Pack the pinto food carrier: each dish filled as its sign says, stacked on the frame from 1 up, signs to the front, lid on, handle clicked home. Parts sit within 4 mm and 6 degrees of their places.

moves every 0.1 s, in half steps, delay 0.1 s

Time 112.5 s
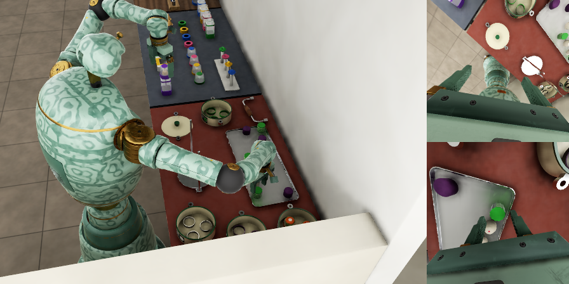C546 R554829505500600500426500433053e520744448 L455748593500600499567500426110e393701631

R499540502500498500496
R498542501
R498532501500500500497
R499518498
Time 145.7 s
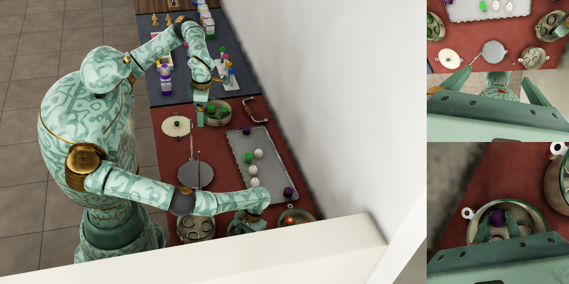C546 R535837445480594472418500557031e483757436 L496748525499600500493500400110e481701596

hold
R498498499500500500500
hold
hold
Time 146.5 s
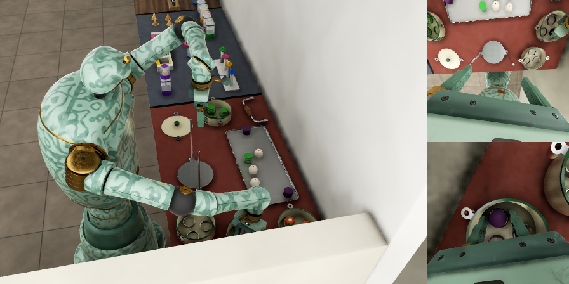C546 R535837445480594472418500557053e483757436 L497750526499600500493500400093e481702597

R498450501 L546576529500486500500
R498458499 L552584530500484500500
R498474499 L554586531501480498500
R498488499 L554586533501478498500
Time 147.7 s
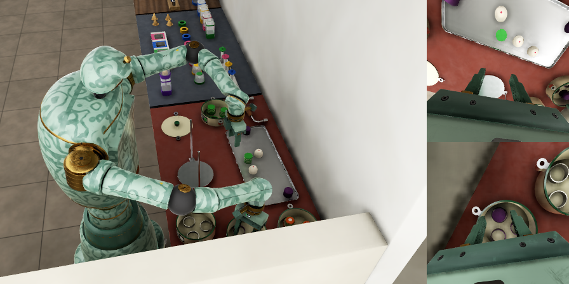C546 R535826445480594472418500557053e483749431 L531803544499600500536501407054e488732602

L554584531499482498500
L550576530499484498500
L545568526501486498500
L533548517501490498500
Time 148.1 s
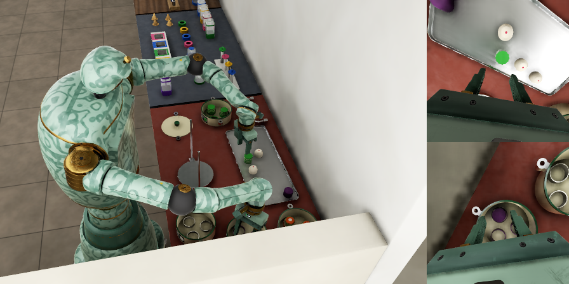C546 R535826445480594472418500557053e483749431 L542821551499600500549500413054e490744597

L520528509
L510512503
hold
hold
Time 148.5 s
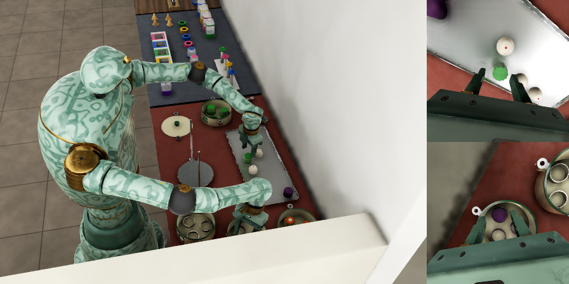C546 R535826445480594472418500557053e483749431 L547829554500600500553500415054e491749593

hold
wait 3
L498496499
hold
hold
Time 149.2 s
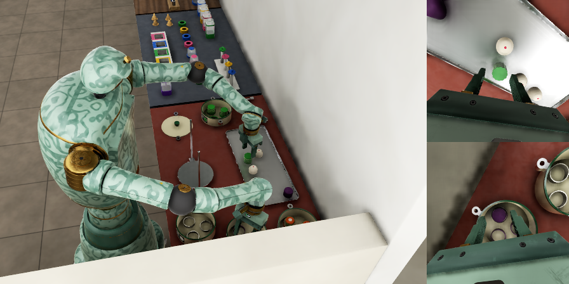C546 R535826445480594472418500557053e483749431 L547829553500600500553500415054e491749593

hold
Le498510501
Le495522505
Le495530505
Le493534504
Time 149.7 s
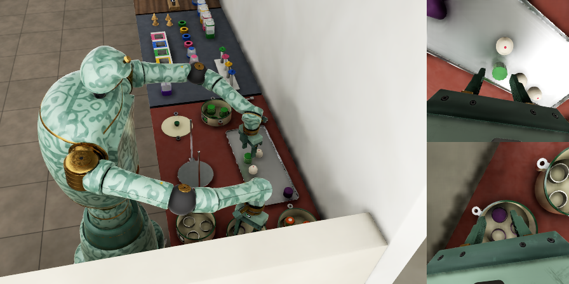C546 R535826445480594472418500557053e483749431 L547828553500600500553500415054e490751594

Le491534502
Le494528500
hold
hold
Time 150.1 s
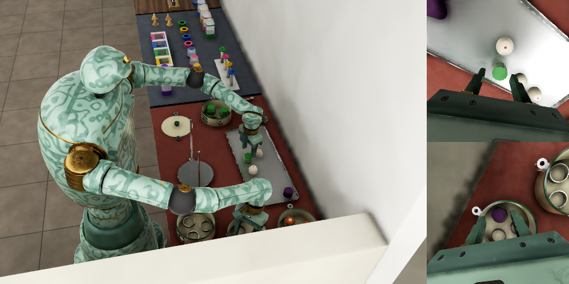C546 R535826445480594472418500557053e483749431 L547828553500600500553500415054e489758594

hold
hold
L498520493500500500497
L497538487
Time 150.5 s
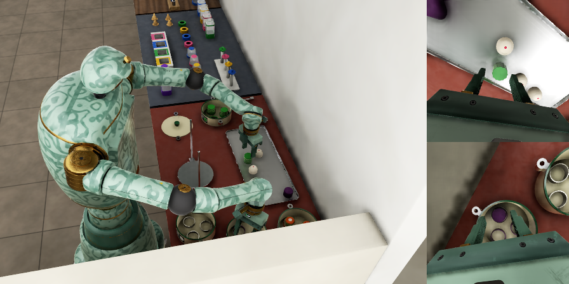C546 R535826445480594472418500557053e483749431 L547829553500600500553500415054e489758594

L499542489
L502532494501500498497
L498518499
L498504499500500500497
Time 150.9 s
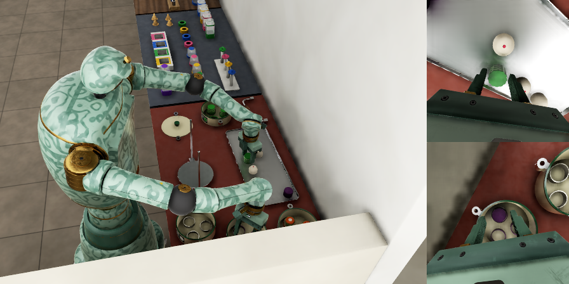C546 R535826445480594472418500557053e483749431 L547837551500600500553500415048e489762590

hold
L500498500500500500497
hold
L500498500500500500497
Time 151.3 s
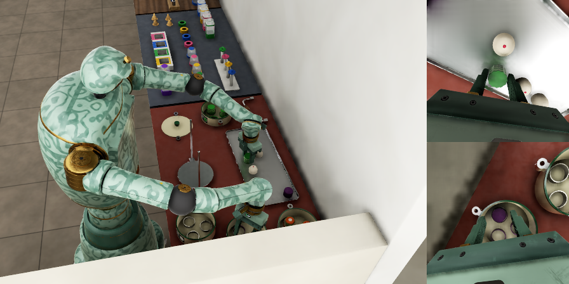C546 R535826445480594472418500557053e483749431 L547837551500600500553500415042e488763590

hold
L498498499500500500497
hold
hold
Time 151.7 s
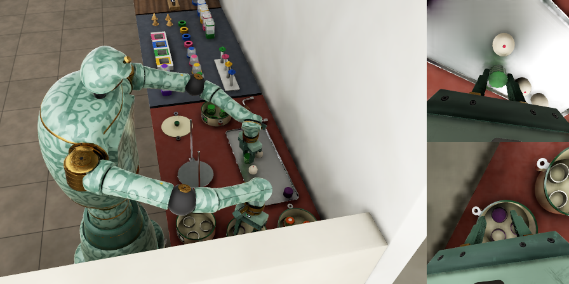C546 R535826445480594472418500557053e483749431 L547837551500600500553500415037e489763590

hold
L500476500
L497452503500498500500
L485438525500494500500
L468438550500488500500
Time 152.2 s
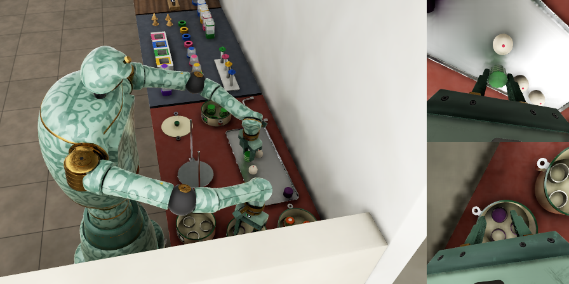C546 R535826445480594472418500557053e484749431 L547832552500600500553500415037e489760592

L457450571500482500500e467480588
L449464586500476500500
L445478591499472502500
L445484593499470502500
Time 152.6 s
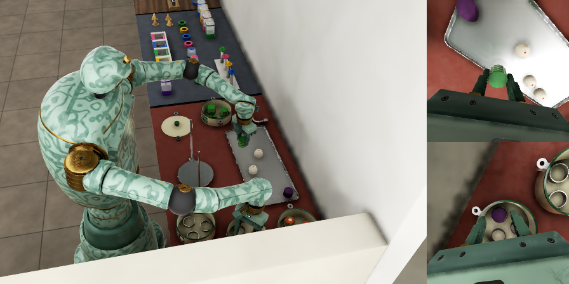C546 R535826445480594472418500557053e483749431 L539822565501600500563500423037e482755610

L445490593500468500500
L444494595500466500500
L444498595499466502500
L445502593499468502500
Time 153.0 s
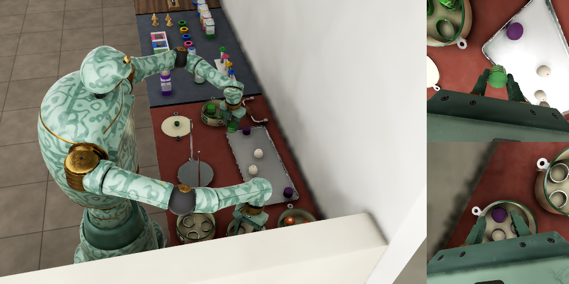C546 R535826445480594472418500557053e483749431 L528819586501600500579500439037e469753627

L445508591500470500500
L447510592500470500500
L451510584500476500500
L457510571500482500500
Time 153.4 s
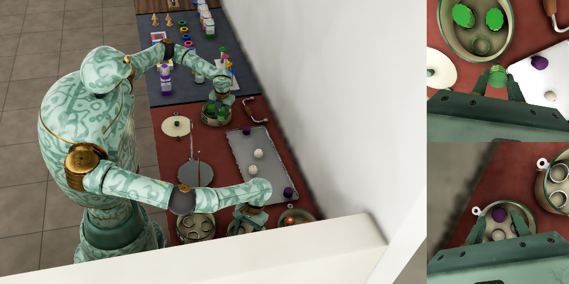C546 R535826445480594472418500557053e483749431 L517821606500600500591500459037e453750639

L468508552502488501500
L481504532502492501500
L490500514
hold
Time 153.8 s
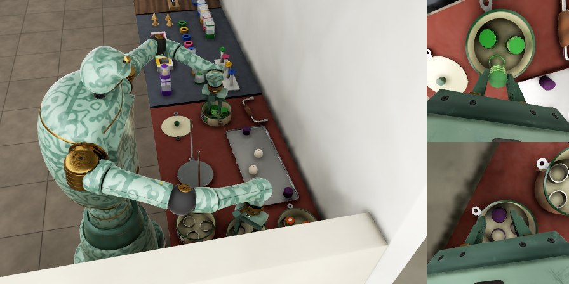C546 R535826445480594472418500557053e483749431 L510823617500600501595500469037e445748643

hold
hold
hold
L500514500
L499528502
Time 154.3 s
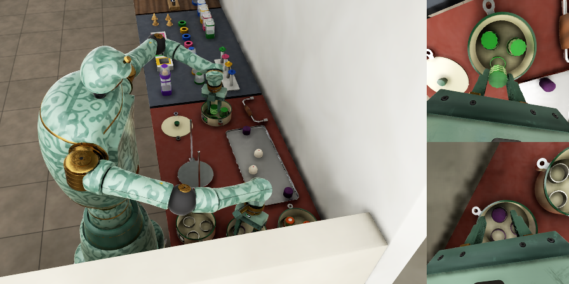C546 R535826445480594472418500557053e483749431 L510823618500600501595500469037e444748643

L499538502
L498542499
L498532499
L498520499
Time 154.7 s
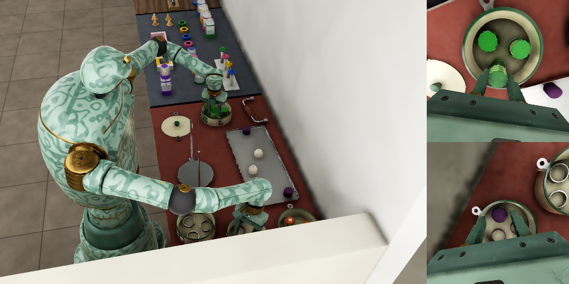C546 R535826445480594472418500557053e483749431 L510830618500600501595500469037e446750642

L500508500
hold
hold
L498506499
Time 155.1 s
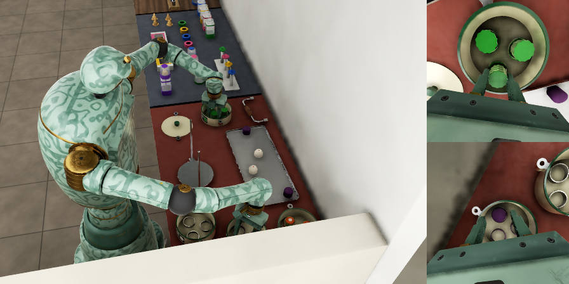C546 R535826445480594472418500557053e483749431 L510833618500600501595500469037e446752642

L498514499
L500518500
L500514500
hold
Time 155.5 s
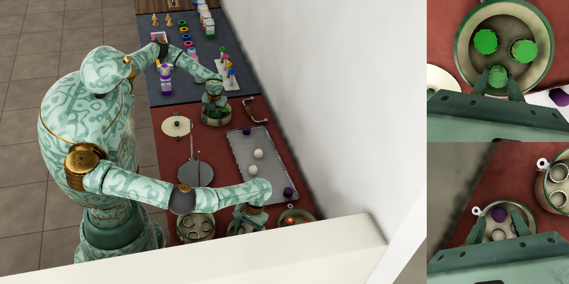C546 R535826445480594472418500557053e483749431 L510836618500600501595500470037e447753641

L498500499500500500509
hold
hold
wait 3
R483486510 L500476500
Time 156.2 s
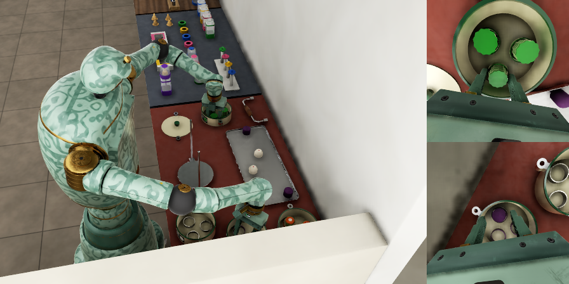C546 R535826445480594472418500557053e483749431 L510837618500600501595500470046e447753641

R465470522e491482463 L502452499500500500508
R446452531 L524438488
R432442538 L551444472
R427438543 L577466458
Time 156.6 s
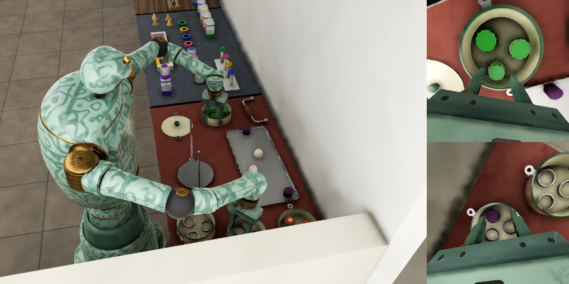C546 R529820449481594472418500557053e482746425 L512829617500600501595500470054e447751642

R424436544 L591490453
R424434546 L596506451
R424436544 L594512450501502498500
R429440541 L589514451
